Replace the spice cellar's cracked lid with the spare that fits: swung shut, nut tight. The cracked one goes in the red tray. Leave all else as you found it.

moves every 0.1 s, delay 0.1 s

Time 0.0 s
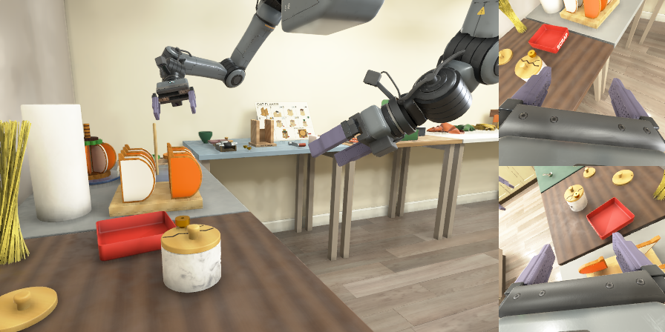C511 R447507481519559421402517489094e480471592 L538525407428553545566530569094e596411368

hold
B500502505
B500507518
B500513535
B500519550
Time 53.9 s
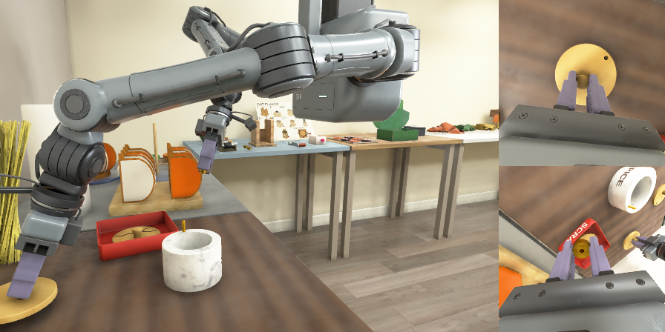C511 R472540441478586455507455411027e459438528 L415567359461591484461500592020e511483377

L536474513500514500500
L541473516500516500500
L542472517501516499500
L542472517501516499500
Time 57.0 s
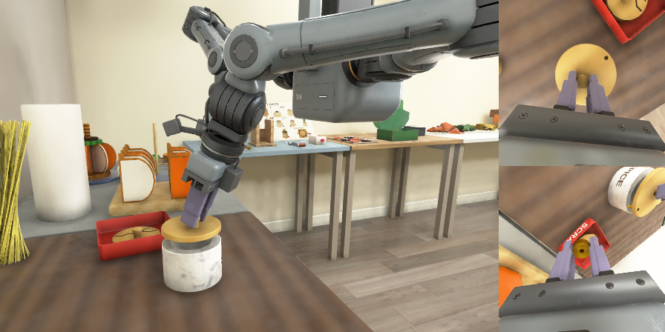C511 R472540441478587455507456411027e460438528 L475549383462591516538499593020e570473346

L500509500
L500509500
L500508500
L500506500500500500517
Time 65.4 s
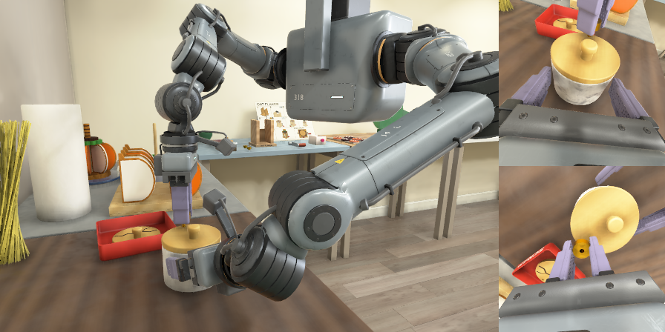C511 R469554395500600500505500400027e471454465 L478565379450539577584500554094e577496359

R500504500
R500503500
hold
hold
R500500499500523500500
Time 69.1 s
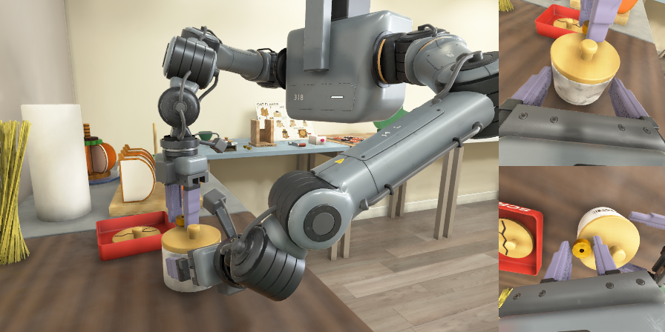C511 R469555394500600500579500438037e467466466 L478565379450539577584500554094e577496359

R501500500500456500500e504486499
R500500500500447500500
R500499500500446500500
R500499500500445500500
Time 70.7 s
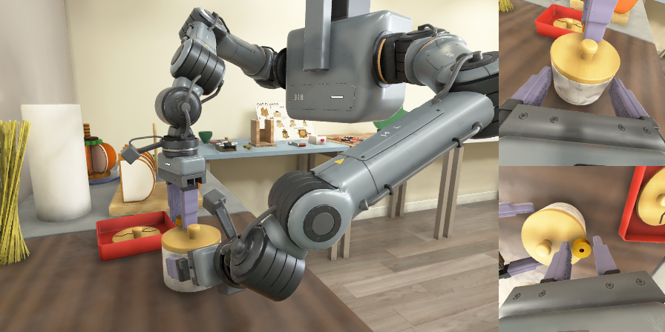C511 R469555395500600500427500568037e471457465 L478565379450539577584500554094e577496359

R500500500500445500500e500500500
R500500500500445500500e500499500
R500500500500445500500e500500500
R500500500500446500500e500498501
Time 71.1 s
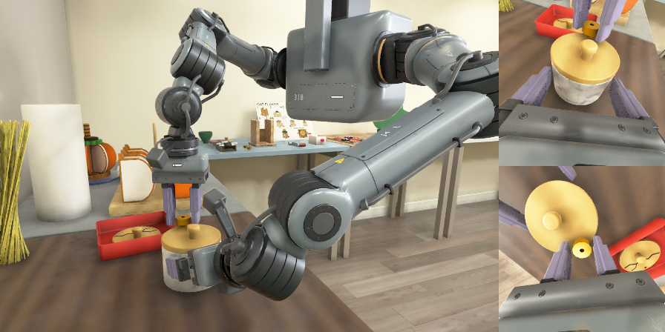C511 R469555394500600500400500491037e471457465 L478565378450539577584500554094e577496359

R500500500500446500500e499500501
R500500500500445500500e500500500
R500500500500445500500e500500500
R500500500500445500500
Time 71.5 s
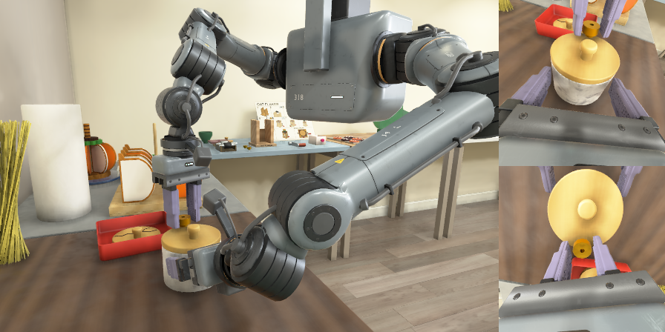C511 R469555394500600500431500428037e471456465 L478565379450539577584500554094e577496359

R500500500500449500463e504493499
R500500500500468500500
R500500500
hold
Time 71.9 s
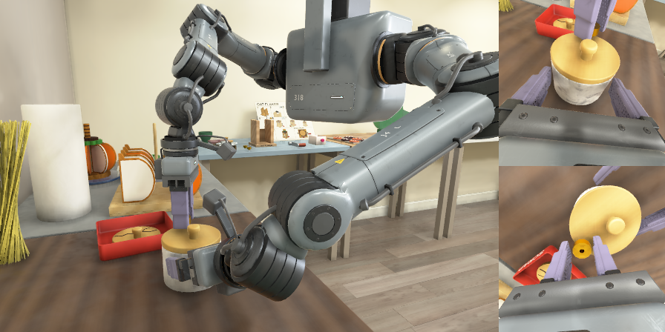C511 R469555395500600500504500400037e472454465 L478565379450539577584500554094e577496359

hold
hold
hold
hold
R500500500500523500500
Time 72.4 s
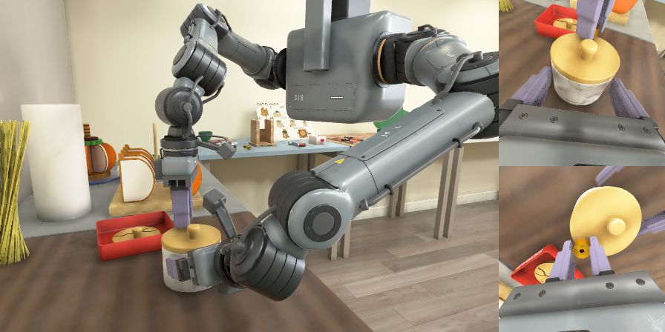C511 R469555395500600500504500400027e472454465 L478565379450539577584500554094e577496359

R500500500500546500500
R500500500500554500500
R500500500500555500500
R500500500500555500500
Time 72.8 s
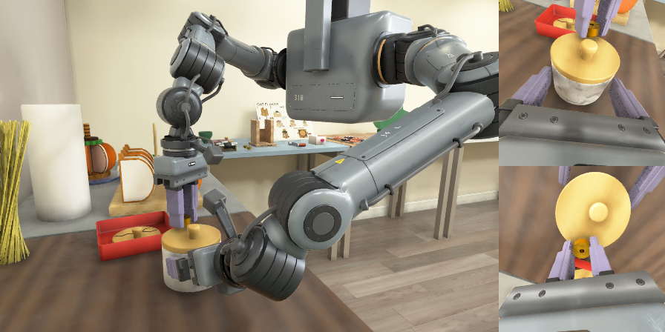C511 R469555395500600500442500418027e470458465 L478565379450539577584500554094e577496359

R500500500500554500500
R500500500500554500500e497508501
R500500500500554500500e498503501
R500500500500554500500e498502501
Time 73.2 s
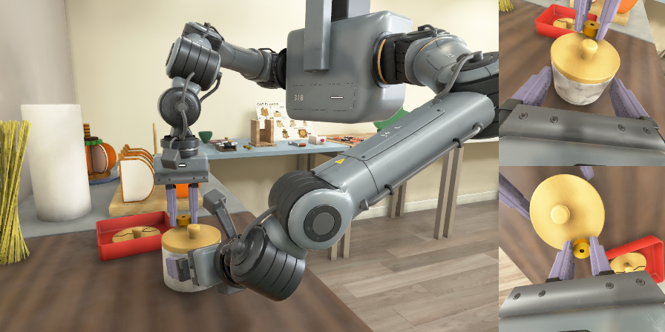C511 R469555395500600500401500488027e468464465 L478565379450539577584500554094e577496359

R500500500499555500500e499499501
R500499500499555500500
R500499500500555500500e498502501
R500499499500555500500e500498500
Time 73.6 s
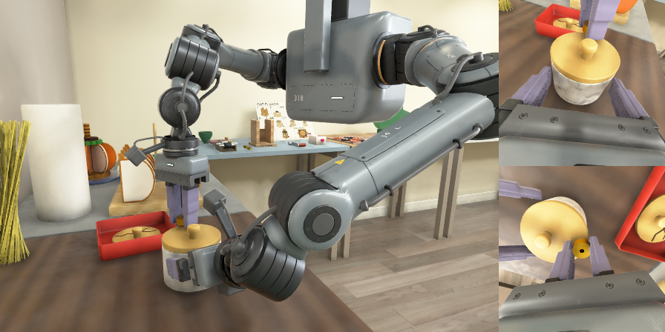C511 R469555395500600500424500565027e467465466 L478565379450539577584500554094e577496359

R500499499500555500500e502497499
R500499499500554500500e500501500
R500499499500554500500e500500500
R500499499500555500500e500499500
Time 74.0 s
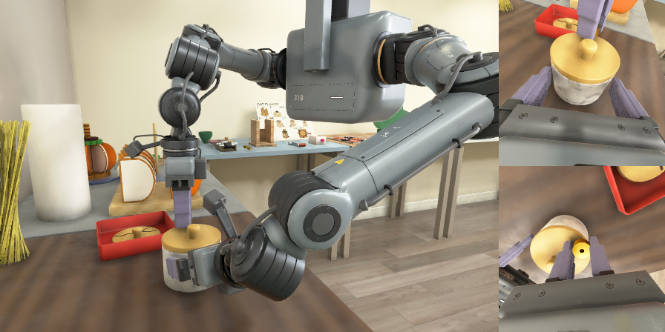C511 R469555395500600500497500600027e467465465 L478565379450539577584500554094e577496359

R500499499500555500500e499498501
R500499499500555500500e500499500
R500499499500555500500e500500500
R500499499500555500500e499499501
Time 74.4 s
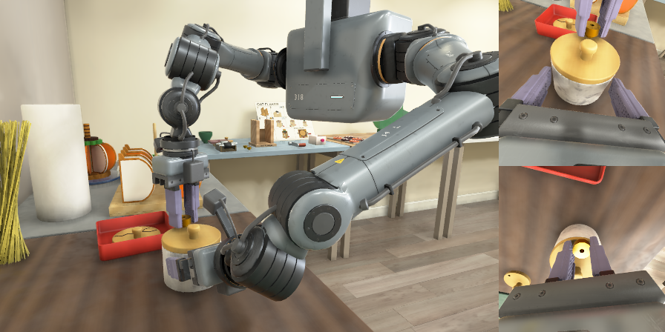C511 R469555395500600500572500569027e468465465 L478565379450539577584500554094e577496359

R500499499500555500500e499498501
R500499499500555500500e500499500
R500499499500555500500e500500500
R500499499500555500500e499499501
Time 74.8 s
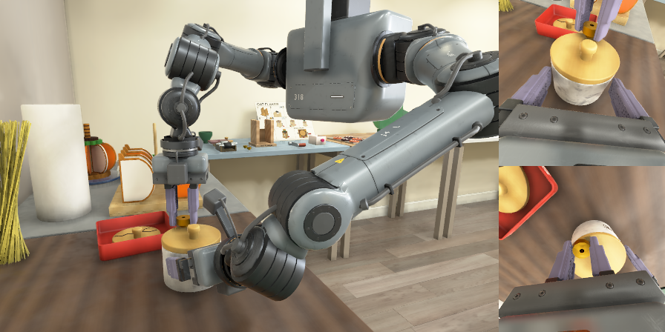C511 R469555395500600500600500493027e468464465 L478565379450539577584500554094e577496359

R500499500500551500510
R500499500500531500509
R499499500500511500500
hold
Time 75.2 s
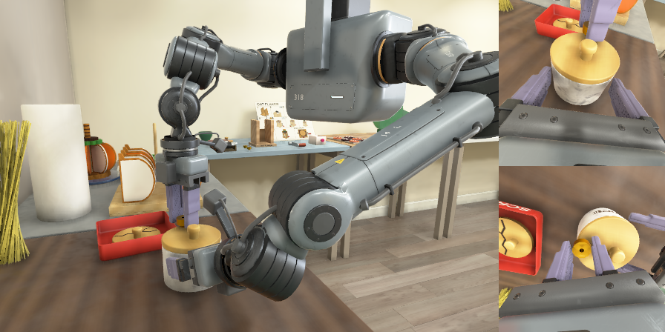C511 R469555394500600500579500438037e467466465 L478565379450539577584500554094e577496359

R500501500500496500500
R501501500500477500500e502490500
R501500500500456500500
R500499500500447500500
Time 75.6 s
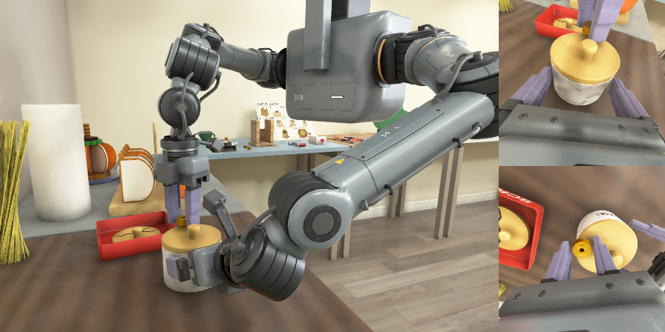C511 R469555394500600500587500450036e468464465 L478565379450539577584500554094e577496359

R500500500500445500500
R500500500500445500500
R500500500500446500500
R500500500500446500500e503491500
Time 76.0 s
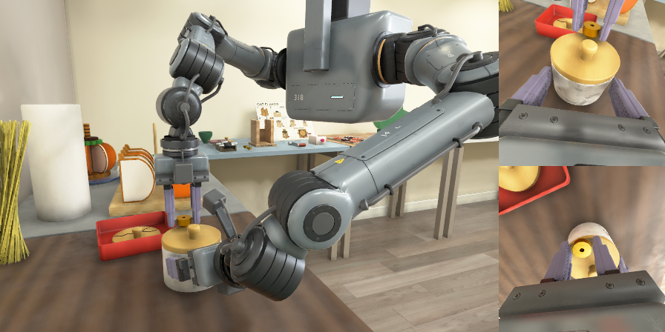C511 R469555394500600500592500540036e470459465 L478565379450539577584500554094e577496359

R500499500500445500500e501497500
R500500500500445500500e500500500
R500500500500446500500e500500500
R500500500500446500500e500500500
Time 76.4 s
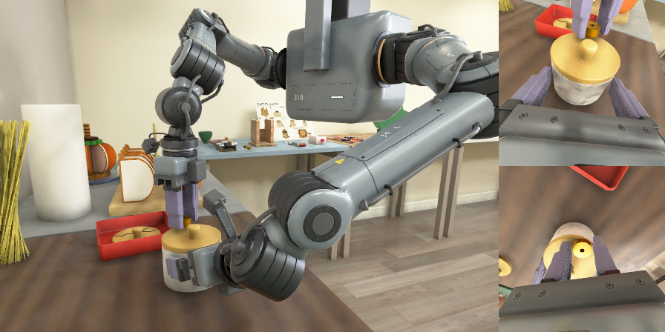C511 R469555395500600500532500595036e470457465 L478565379450539577584500554094e577496359

R500500500500445500500e500500500
R500500500500445500500e499500501
R500500500500446500500e500500500
R500500500500445500500e500500500
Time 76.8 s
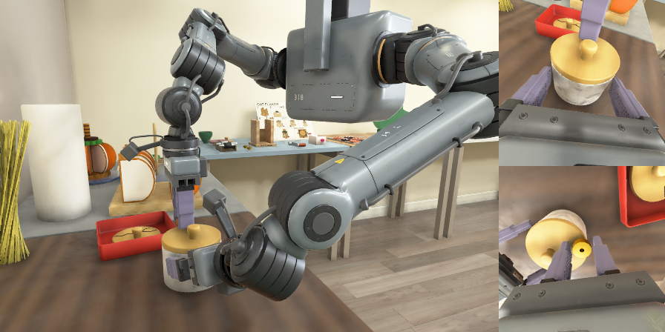C511 R469555394500600500452500587036e470457465 L478565379450539577584500554094e577496359

R500500500500445500500e500500500
R500500500500446500500e499500501
R500500500500446500500e499500501
R500500500500445500500e500499500
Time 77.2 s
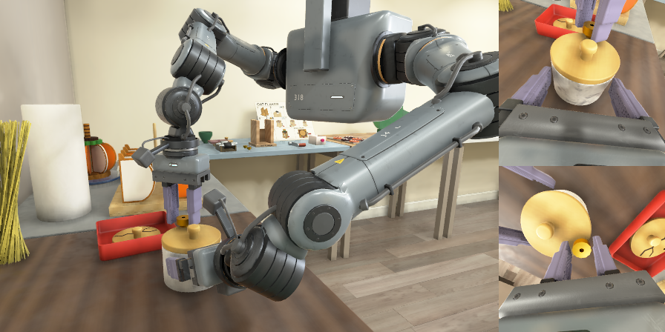C511 R469555395500600500406500533036e471457465 L478565379450539577584500554094e577496359

R500500500500445500500e500500500
R500500500500445500500e500500500
R500500500500445500500e500500500
R500499500500445500500e500499500
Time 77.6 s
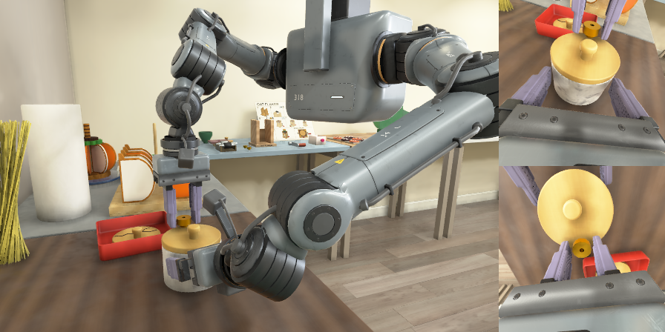C511 R469555395500600500418500443036e471457465 L478565379450539577584500554094e577496359

R500500500500446500500e500499500
R500500500500446500500
R500500500500449500464
R500500500500468500500
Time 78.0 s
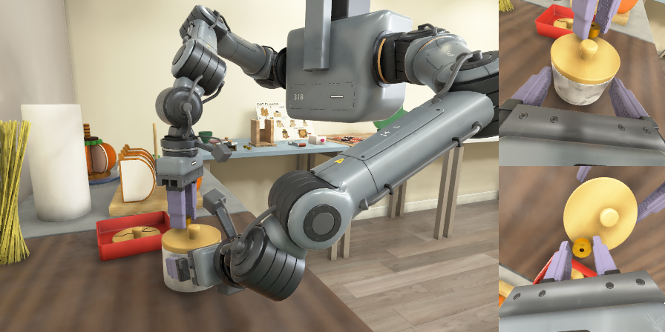C511 R469555395500600500476500403036e471455465 L478565378450539577584500554094e577496359

hold
hold
R500500500500500500500
hold
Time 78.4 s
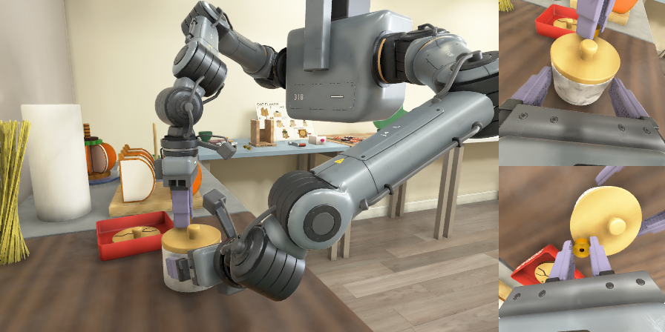C511 R469555395500600500504500400027e472453464 L478565379450539577584500554094e577496359

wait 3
R500500500500523500500
R500500500500547500500
R500500500500555500500
R500500499500554499500
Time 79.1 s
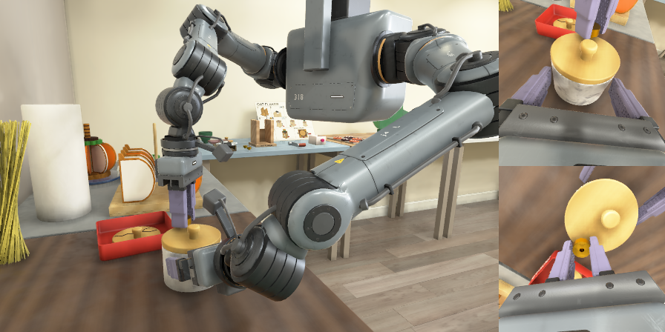C511 R469555395500600500480500402027e471456465 L478565379450539577584500554094e577496359

R500500499500554499500
R500500499500554500500
R500500499500555500500
R500500500500555500500e497509501
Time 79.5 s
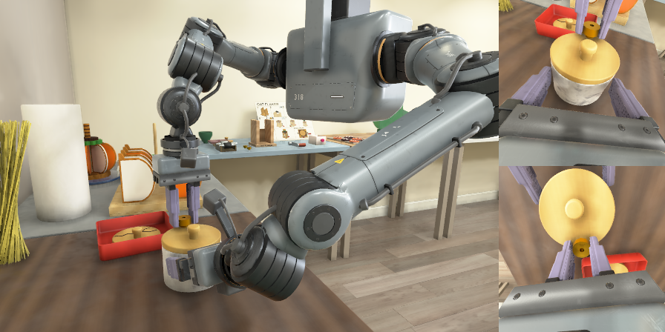C511 R469555395500600500409500458027e468462465 L478565379450539577584500554094e577496359

R500500500500554500500e497503502
R500500500500554500500e500501500
R500500500500555500500e500500500
R500500500500555500500e500500500
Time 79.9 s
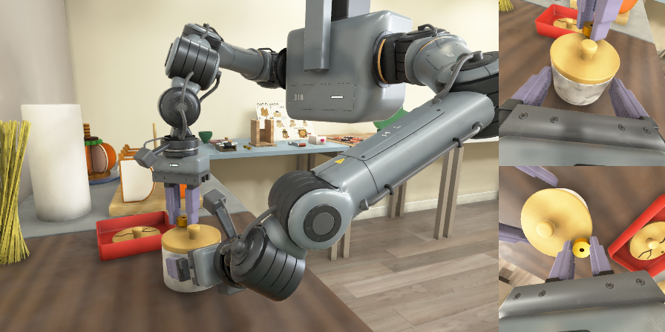C511 R469555395500600500408500539027e468465465 L478565379450539577584500554094e577496359

R500500500500555500500e499499501
R500500500500555500500e499499501
R500499500500554500500e500500500
R500499500500554500500e500499500
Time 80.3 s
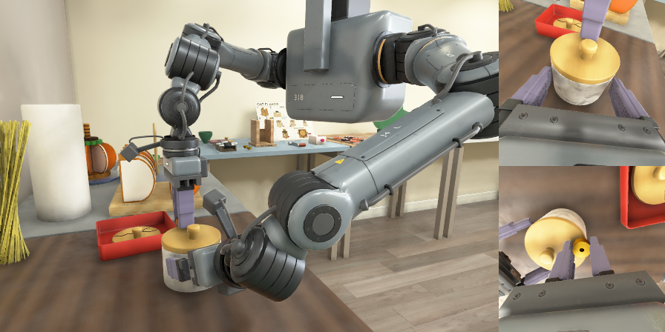C511 R469555394500600500457500591027e468464465 L478565379450539577584500554094e577496359

R500499500500555500500e499498501
R500499500500555500500e500500500
R500499500500555500500e500500500
R500499500500555500500e499499501
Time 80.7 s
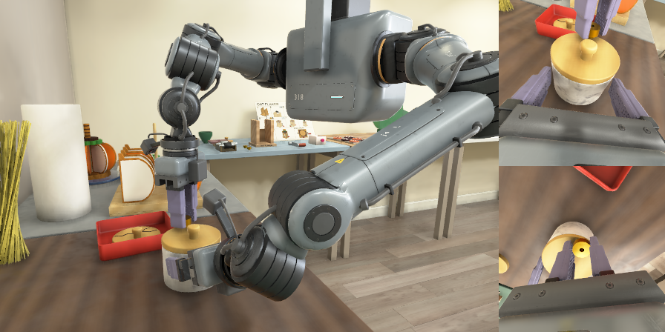C511 R469555394500600500548500588027e468464465 L478565378450539577584500554094e577496359

R500499500500554500500e500501500
R500499500500554500500e500501500
R500499500500555500500e500499500
R500499500500555500500e500498500
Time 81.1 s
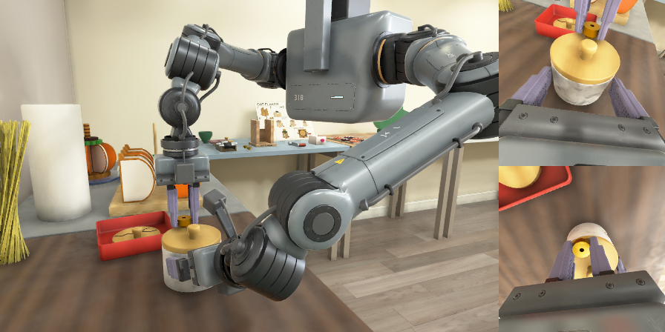C511 R469555395500600500597500524027e467465465 L478565379450539577584500554094e577496359

R500499500500555500500e501502499
R500499499500551500510
R500499500500532500509
hold
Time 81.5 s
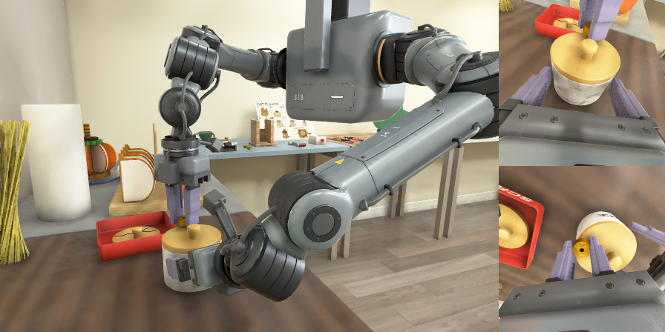C511 R469555395500600500584500446027e467466466 L478565379450539577584500554094e577496359

hold
R500500500500496500500
R500501500500477500500
R500500500500456500500e503488499
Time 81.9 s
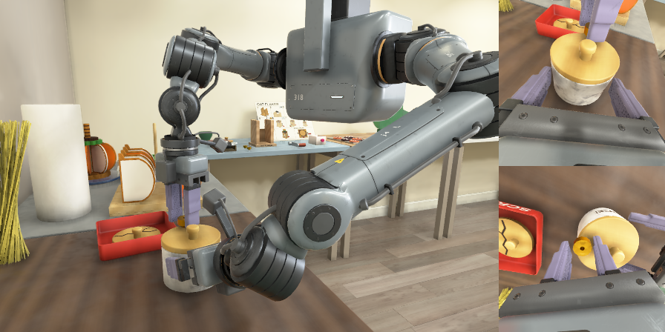C511 R469555394500600500580500440036e467467466 L478565378450539577584500554094e577496359

R500500500500447500500
R500500500500446500500
R501500500500446500500e507484498
R500500500500446500500
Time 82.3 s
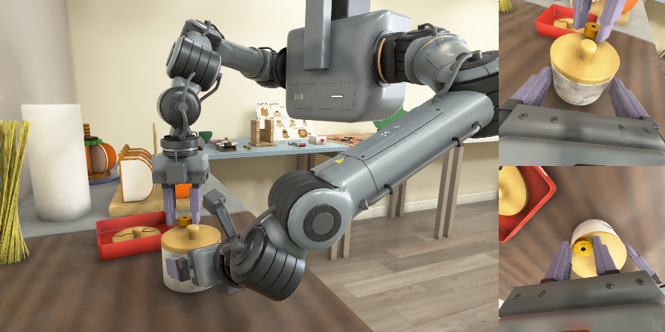C511 R469555394500600500600500509036e468462465 L478565378450539577584500554094e577495359

R500500500500445500500
R500499500500445500500e501497500
R500500500500446500500e500500500
R500500500500446500500e500501500
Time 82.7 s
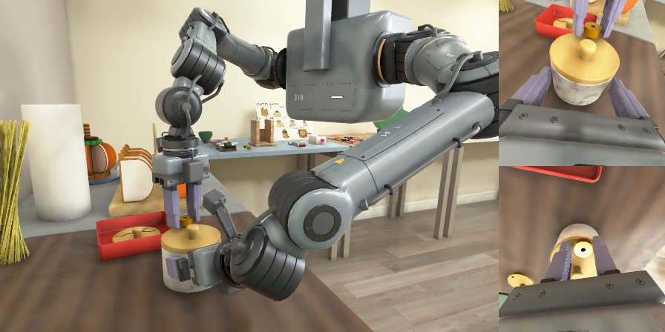C511 R469555394500600500568500573036e470457465 L478565379450539577584500554094e577496359

R500500500500445501500e500500500
R500500500500449500464e500500500
R500500500500468500500
hold
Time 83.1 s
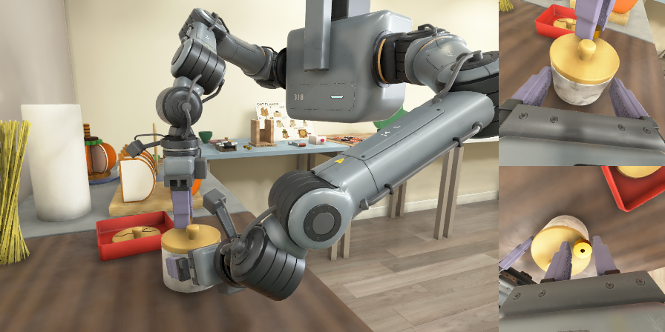C511 R469555394500600500483500599036e471457465 L478565378450539577584500554094e577496359

hold
hold
hold
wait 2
R500500500500518500500 L501500499
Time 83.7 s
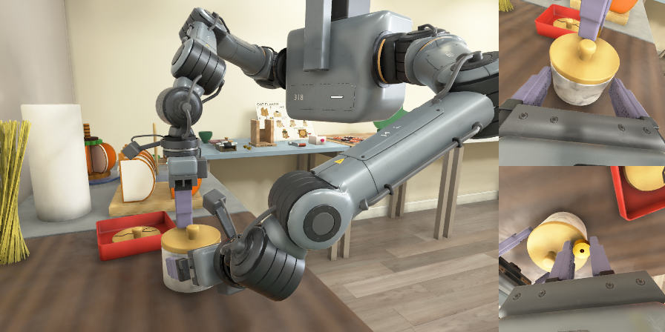C511 R469555395500600500474500597027e471456465 L478565379450539577584500554094e577496359

R500500500500535500500
R499500499500541500500
R499500499500543500500 L500500499
R499500499500543500500
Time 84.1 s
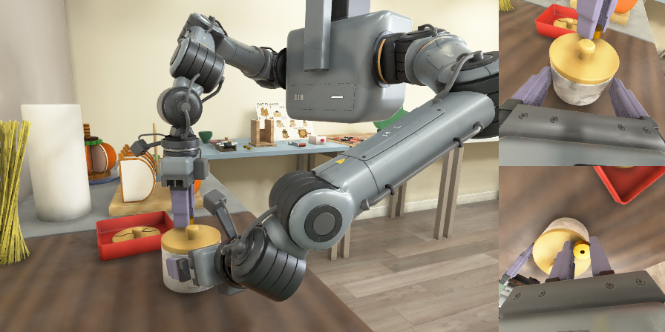C511 R469555395500600500514500599027e469460465 L478565378450539577584500554094e577496359

R498500499500543501500
R497500499500544501500e497508501
R498500498499541500500e500501500
R498500497499526500500
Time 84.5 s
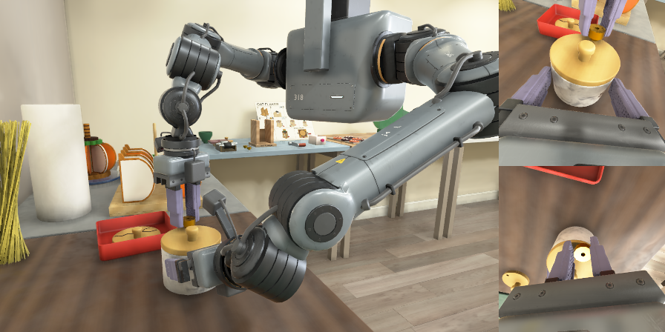C511 R469555395500600501570499571028e467464465 L478565377449539577584501555094e577496359

R498500498
hold
hold
R497500498499497501500 L506496498
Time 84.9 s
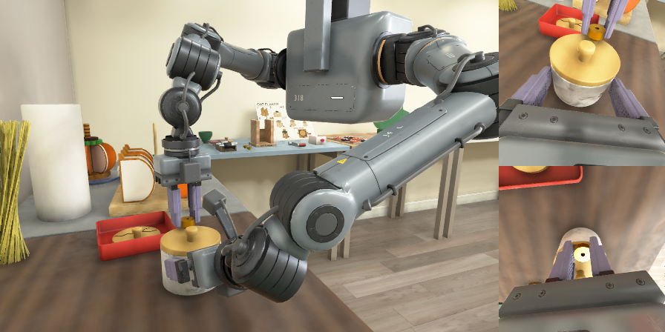C511 R470555395501600500583499555027e467464465 L478565377449540576583501555094e578496359

R497500498499493501512 L511491490
R498500498500496501500 L514484482
L514482478500500499500
L511483480497496497500
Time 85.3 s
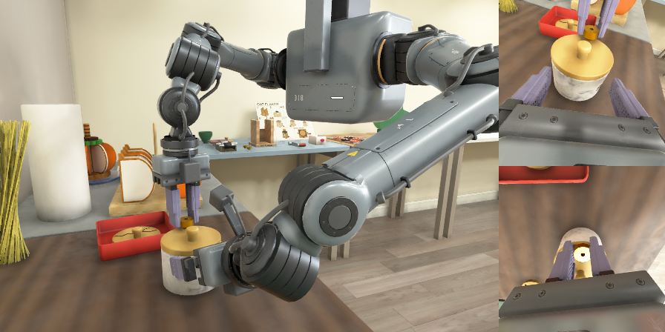C511 R469555395500600500580500560029e468464465 L482561373450539577584500554094e580493357

R500500500 L507485486494492496500
L504485489492489494500
R500499500 L503484490491487493500
R500491500 L503483490492488493500
